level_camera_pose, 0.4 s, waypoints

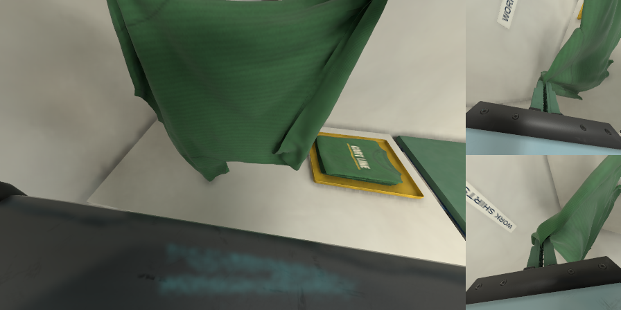R 224 2 372, -37 53 77, -32 70 -64, 4. L -251 -34 442, 37 63 68, 1 73 -69, 3. Base. Head 9 49. Camera 639, 0 75 66, 100 0 0
R556501343463553577468570436004 L437491360537563568501573431003 B500500500 E500500

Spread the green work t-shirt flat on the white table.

R556502344463554576468569436005 L437493361537564567501572431004
